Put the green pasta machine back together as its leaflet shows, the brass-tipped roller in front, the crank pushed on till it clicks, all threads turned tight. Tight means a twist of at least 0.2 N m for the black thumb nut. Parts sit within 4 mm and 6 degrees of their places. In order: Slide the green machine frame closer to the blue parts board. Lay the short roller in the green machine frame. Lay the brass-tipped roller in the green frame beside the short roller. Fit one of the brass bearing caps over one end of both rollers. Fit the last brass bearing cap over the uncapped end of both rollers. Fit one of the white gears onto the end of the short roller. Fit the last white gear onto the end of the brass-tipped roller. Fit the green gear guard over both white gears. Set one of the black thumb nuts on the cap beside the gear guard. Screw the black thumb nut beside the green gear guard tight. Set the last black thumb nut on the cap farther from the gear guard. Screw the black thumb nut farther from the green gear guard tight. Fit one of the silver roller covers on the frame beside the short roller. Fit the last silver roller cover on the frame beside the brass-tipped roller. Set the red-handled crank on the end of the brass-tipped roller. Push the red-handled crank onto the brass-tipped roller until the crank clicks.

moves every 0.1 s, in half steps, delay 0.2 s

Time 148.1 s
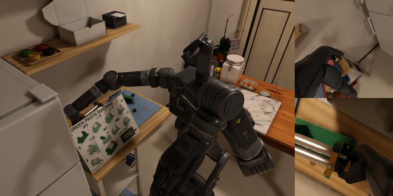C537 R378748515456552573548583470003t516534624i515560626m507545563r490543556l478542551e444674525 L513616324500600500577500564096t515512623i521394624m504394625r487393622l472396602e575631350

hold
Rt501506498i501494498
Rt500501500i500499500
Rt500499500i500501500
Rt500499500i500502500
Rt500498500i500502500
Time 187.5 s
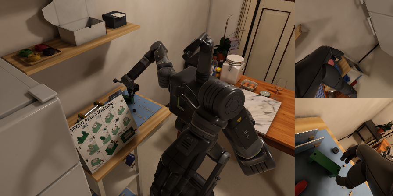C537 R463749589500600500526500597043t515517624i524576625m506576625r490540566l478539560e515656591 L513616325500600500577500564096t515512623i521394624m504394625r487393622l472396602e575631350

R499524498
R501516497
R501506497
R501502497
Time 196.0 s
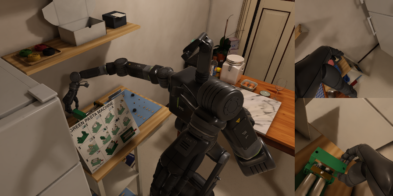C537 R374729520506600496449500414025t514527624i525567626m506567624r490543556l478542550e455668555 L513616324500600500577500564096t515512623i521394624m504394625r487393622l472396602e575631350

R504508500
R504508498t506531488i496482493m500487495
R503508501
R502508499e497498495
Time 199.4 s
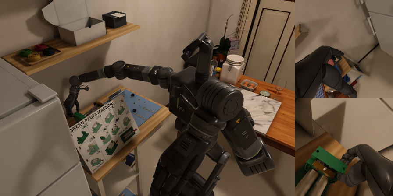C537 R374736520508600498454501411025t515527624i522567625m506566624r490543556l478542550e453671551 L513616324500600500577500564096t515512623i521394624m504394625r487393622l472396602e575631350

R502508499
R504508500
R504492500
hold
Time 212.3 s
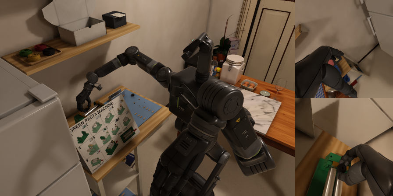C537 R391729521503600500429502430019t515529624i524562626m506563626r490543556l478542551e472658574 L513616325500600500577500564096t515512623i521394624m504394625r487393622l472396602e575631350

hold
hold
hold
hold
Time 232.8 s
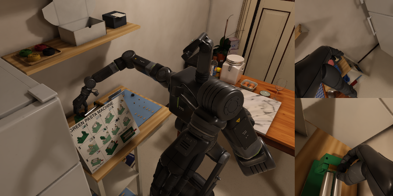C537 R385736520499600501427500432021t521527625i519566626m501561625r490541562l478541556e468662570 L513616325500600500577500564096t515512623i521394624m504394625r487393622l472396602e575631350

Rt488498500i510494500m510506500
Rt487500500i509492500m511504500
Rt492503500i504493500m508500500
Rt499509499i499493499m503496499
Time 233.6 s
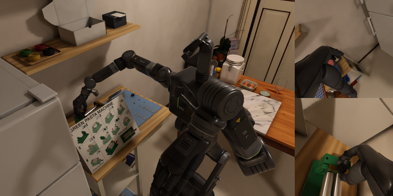C537 R386736520499600501427500432017t508529624i530558626m512565625r490541562l478541556e468662570 L513616325500600500577500564096t515512623i521394624m504394625r487393622l472396602e575631350

Rt508511497i495497498m497493498
Rt508512497i495497498m496493498
Rt509512497i494497498m495493498
Rt508513497i494496498m495492498
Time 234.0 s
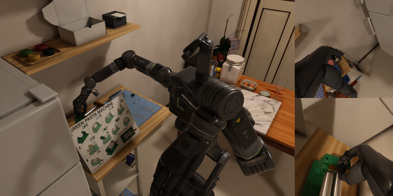C537 R385736520499600501427500432018t511529625i527560626m510563625r490541562l478541556e468662570 L513616325500600500577500564096t515512623i521394624m504394625r487393622l472396602e575631350

Rt507513497i495495498m496492498
Rt506514496i496495498
Ri497494498m499493498
Rt503499499i499502499m497502500
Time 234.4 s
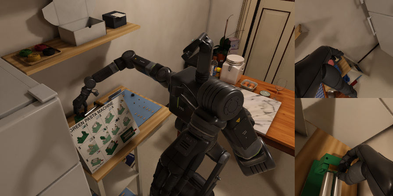C537 R385736520499600501427500432018t518529625i521564626m504560625r490541562l478541556e468662570 L513616325500600500577500564096t515512623i521394624m504394625r487393622l472396602e575631350

Rt503496500i501504500m496504500
Rt501496500i503503500m497505500
Rt496496500i506500500m502506500
Rt490498500i509496500m508506500
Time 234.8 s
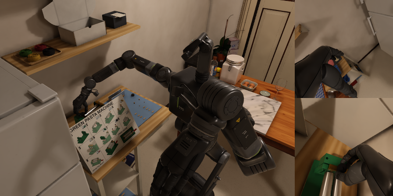C537 R385736520499600501427500432023t522527624i520567626m500562625r490541562l478541556e468662570 L513616325500600500577500564096t515512623i521394624m504394625r487393622l472396602e575631350

Rt487500500i510493500m512505500
Rt490502500i507493500m510502500
Rt496506499i501493499m505498499
Rt502512499i496492499m500493499
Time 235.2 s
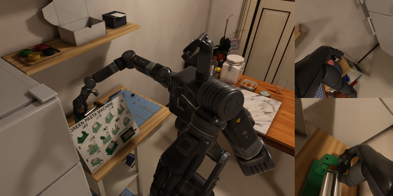C537 R385736520499600501427500432026t510524625i531563626m510569625r490541562l478541556e468662570 L513616325500600500577500564096t515512623i521394624m504394625r487393622l472396602e575631350

Rt504514498i494492499m498491499
Rt506512498i496495499m498492499
Rt507511497i496496498
Rt508511497i496496498m498494498
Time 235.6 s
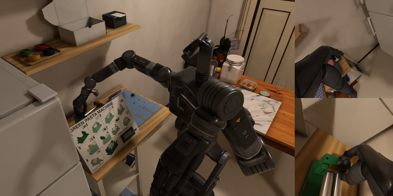C537 R386736520499600501427500432016t508529625i529558626m512564625r490541562l478541556e468662570 L513616325500600500577500564096t515512623i521394624m504394625r487393622l472396602e575631350

Rt508511497i495497498m496493498
Rt508512497i495497498m495493498
Rt508513497i494496498m495493498
Rt507513497i494496498m496492498
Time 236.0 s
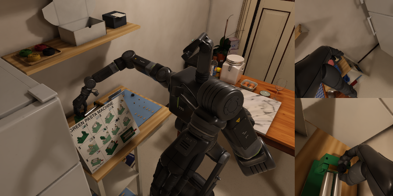C537 R385736520499600501427500432018t512528624i526561626m509563625r490541562l478541556e468662570 L513616325500600500577500564096t515512623i521394624m504394625r487393622l472396602e575631350

Rt506513497i495495498m497492498
Rt505514496i496494498
Rt504500500i499501500m497500501
Rt504497500i501504500m496503501
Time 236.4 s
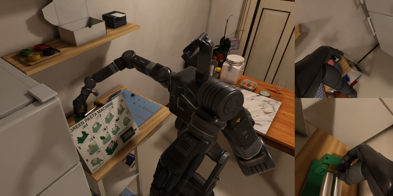C537 R385736520499600501427500432018t518529625i520564626m503559625r490541562l478541556e468662570 L513616325500600500577500564096t515512623i521394624m504394625r487393622l472396602e575631350

Rt503496500i502504500m496504500
Rt498497500i504501500m500506500
Rt492497500i508497500m506506500
Rt487499500i510494500m511506500
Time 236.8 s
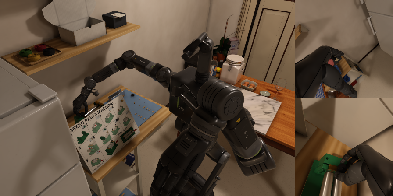C537 R386736520499600501427500432024t522526625i520568626m499562625r490541562l478541556e468662570 L513616325500600500577500564096t515512623i521394624m504394625r487393622l472396602e575631350

Rt488500500i509493500m511504500
Rt493504499i504493499m507500499
Rt500510499i498493499m502495499
Rt504514498i494492499m499491499
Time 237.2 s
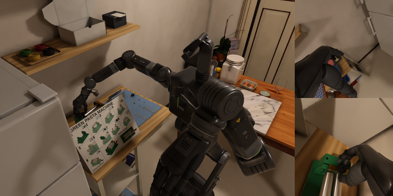C537 R385736520499600501427500432026t508524625i532562626m511569626r490541562l478541556e468662570 L513616325500600500577500564096t515512623i521394624m504394625r487393622l472396602e575631350

Rt507512498m498491498
Ri496495499
Rt507511498i496496498
Rt507511497i495497498m497493498
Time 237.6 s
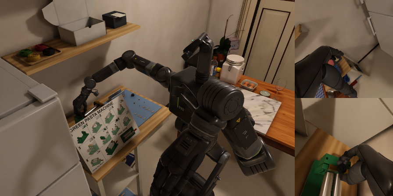C537 R386736520499600501427500432017t509529625i529558627m512564625r490541562l478541556e468662570 L513616325500600500577500564096t515512623i521394624m504394625r487393622l472396602e575631350

Rt508512497i495497498m496493498
Rt508512497i494497498m495493498
Rt508513497i494496498m495492498
Rt507513496i495495498m496492498
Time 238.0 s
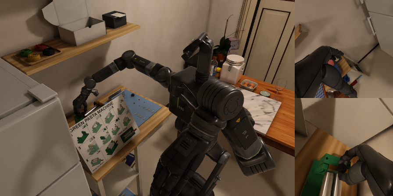C537 R385736520499600501427500432018t513529625i525561626m509563625r490541562l478541556e468662570 L513616325500600500577500564096t515512623i521394624m504394625r487393622l472396602e575631350

Rt506514496i496495498m497492498
Rt504501499i498500499m497499500
Rt503498500i500502500m497502501
Rt503496500i501504500m496504500
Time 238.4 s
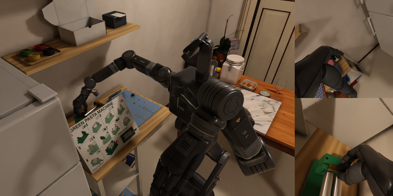C537 R385736520499600501427500432018t519529625i519565626m503559625r490541562l478541556e468662570 L513616325500600500577500564096t515512623i521394624m504394625r487393622l472396602e575631350

Rt501497500i503503500m499505500
Rt495497500i506500500m504506500
Rt489498500i510495500m509506500
Rt486500500i510492500m511505500
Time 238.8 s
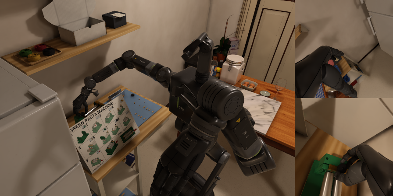C537 R386736520499600501427500432026t522525625i521568626m500564625r490541562l478541556e468662570 L513616325500600500577500564096t515512623i521394624m504394625r487393622l472396602e575631350

Rt491503500i506492500m508501500
Rt497508499i500493499m504497499
Rt503513498i495492498m500492498
Rt504514497i494493498m498491498
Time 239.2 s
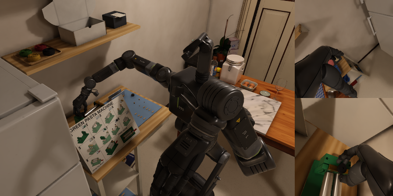C537 R385736520499600501427500432023t508526625i532560626m512569625r490541562l478541556e468662570 L513616325500600500577500564096t515512623i521394624m504394625r487393622l472396602e575631350

Rt506511498i496495499m498493499
Rt507511498i496496499
Rt508511498i496497499m498493499
Rt508512497i495497498m496493498
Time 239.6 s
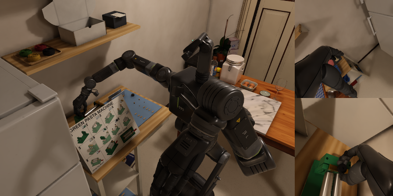C537 R386736520499600501427500432017t508529624i529558626m511564625r490541562l478541556e468662570 L513616325500600500577500564096t515512623i521394624m504394625r487393622l472396602e575631350

Rt508512497i495497498m495493498
Rt508513497i494496498m495493498
Rt507513497i494496498m496492498
Rt506513496i495495498m497492498
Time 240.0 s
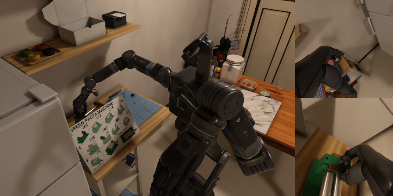C537 R385736520499600501427500432018t514528625i525562626m507562625r490541562l478541556e468662570 L513616325500600500577500564096t515512623i521394624m504394625r487393622l472396602e575631350

Rt505514496
Rt503500499i499501499m497501500
Rt503496500i501504500m496504501
Rm497505500
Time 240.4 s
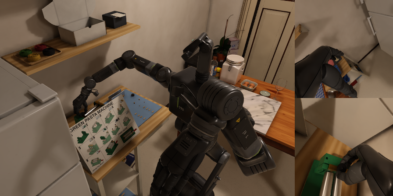C537 R385736520499600501427500432017t520529625i519565626m503559625r490541562l478541556e468662570 L513616325500600500577500564096t515512623i521394624m504394625r487393622l472396602e575631350

Rt497496500i505501500m501506500
Rt491497500i509497500m507506500
Rt487499500i511493500m512506500
Rt489502500i508492500m511503500
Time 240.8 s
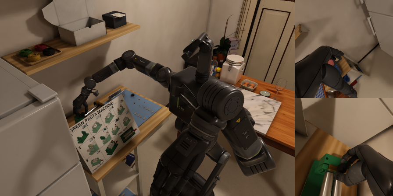C537 R386736520499600501427500432026t520525625i523568626m501565625r490541562l478541556e468662570 L513616325500600500577500564096t515512623i521394624m504394625r487393622l472396602e575631350

Rt495506499i502493499m506499499
Rt501511499i497493499m501494499
Rt504514498i494492499m498491499
Rt506512498i495495499m498491499
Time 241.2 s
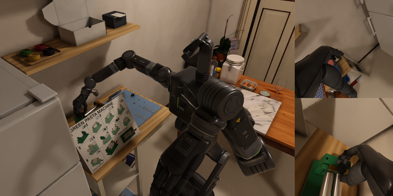C537 R385736520499600501427500432021t508527624i532559626m513568625r490541562l478541556e468662570 L513616325500600500577500564096t515512623i521394624m504394625r487393622l472396602e575631350

R502498499t507511498
Ri496496498m498493498
Rt508511497i496497498m497493497
Rt508512497i495497498m495493498
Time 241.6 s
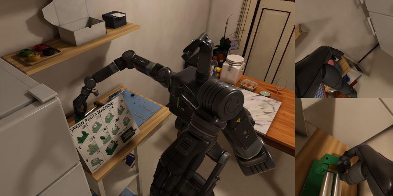C537 R385736520499600501427500432017t509529625i528559626m512564625r490541562l478541556e468662570 L513616325500600500577500564096t515512623i521394624m504394625r487393622l472396602e575631350

Rt508512497i494496498m495493498
Rt507513497i494496498m495492498
Rt506513496i495495498m496492498
Rt505514496i496494498
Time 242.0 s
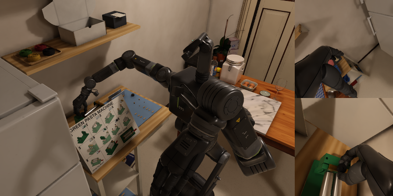C537 R385736520499600501427500432019t515529625i524563626m507562625r490541562l478541556e468662570 L513616325500600500577500564096t515512623i521394624m504394625r487393622l472396602e575631350

Rt504501499i498501499m498500500
Rt504497500i500503500m497503501
Rt503496500i501504500m496504500
Rt500497500i503502500m499505500
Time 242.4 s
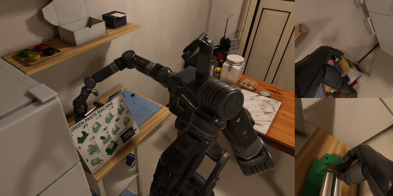C537 R385736520499600501427500432019t520528624i519566626m502560625r490541562l478541556e468662570 L513616325500600500577500564096t515512623i521394624m504394625r487393622l472396602e575631350

Rt493497500i507498500m505506500
Rt488499500i510494500m510506500
Rt487500500i510492500m512504500
Rt492503500i505493500m508500500
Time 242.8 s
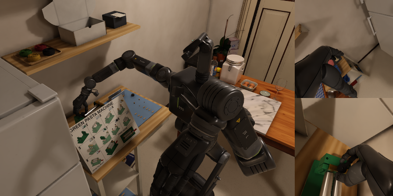C537 R386736520499600501427500432027t518525625i525567626m503567625r490541562l478541556e468662570 L513616325500600500577500564096t515512623i521394624m504394625r487393622l472396602e575631350

Rt498508499i499493499m503495499
Rt503513498i495492498m499492498
Rt504514497i494493498m498492498
Rt507511498i496495499m498493499
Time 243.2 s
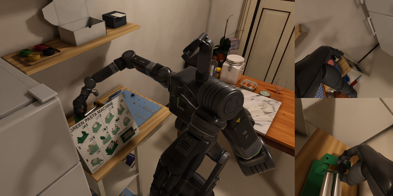C537 R385736520499600501427500432018t508528624i531558626m512566625r490541562l478541556e468662570 L513616325500600500577500564096t515512623i521394624m504394625r487393622l472396602e575631350

Ri496496499
Rt508511497i496497498m497493498
Rt508512497i495497498m496493498
Rt508512497i494497498m495493498
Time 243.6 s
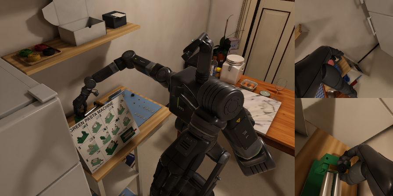C537 R385736520499600501427500432017t510529625i528559626m511564625r490541562l478541556e468662570 L513616325500600500577500564096t515512623i521394624m504394625r487393622l472396602e575631350

Rt508513497i494496498m495492498
Rt507513497i494495498m496492498
Ri495495498m497492498
Rt504513496
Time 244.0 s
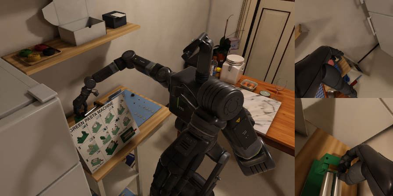C537 R385736520499600501427500432018t516529625i522563626m505561625r490541562l478541556e468662570 L513616325500600500577500564096t515512623i521394624m504394625r487393622l472396602e575631350

Rt503499500i500502500m497502500
Rt503496500i501504500m496505500
Rt501496500i503503500m498505500
Rt496496500i506500500m503506501
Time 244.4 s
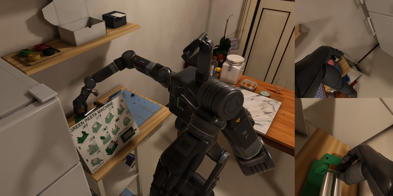C537 R385736520499600501427500432019t520528625i519566626m501560625r490541562l478541556e468662570 L513616325500600500577500564096t515512623i521394624m504394625r487393622l472396602e575631350

Rt490498500i510496500m509506500
Rt487500500i510493500m512505500
Rt490502500i507493500
Rt496506499i501493499m504498499
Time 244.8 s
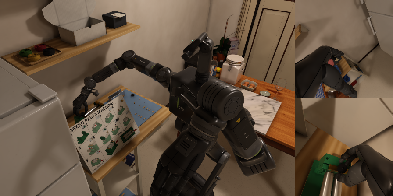C537 R385736520499600501427500432027t515524625i528566626m506568625r490541562l478541556e468662570 L513616325500600500577500564096t515512623i521394624m504394625r487393622l472396602e575631350

Rt502512498i496492498m500493499
Rt504514497i494492498m498491498
Rt506511498i495495499m498492499
Rt507511498
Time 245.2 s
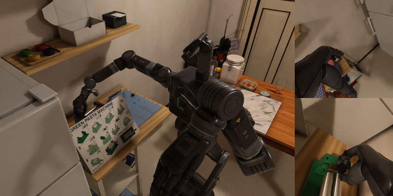C537 R386736520499600501427500432017t508529624i530558626m512565625r490541562l478541556e468662570 L513616325500600500577500564096t515512623i521394624m504394625r487393622l472396602e575631350

Rt508511498i496496499
Rt508511497i495497498m497493498
Rt508512497i495497498m495493498
Rt508512497i494496498m495493498
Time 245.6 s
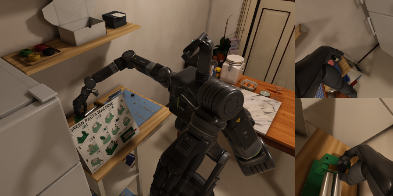C537 R385736520499600501427500432018t510529625i528559626m511563625r490541562l478541556e468662570 L513616325500600500577500564096t515512623i521394624m504394625r487393622l472396602e575631350

Rt507513497i494496498m496492498
Rt506513497i495495498m497492498
Rt505514496i496494498
Rt504500500i499501500m497500500
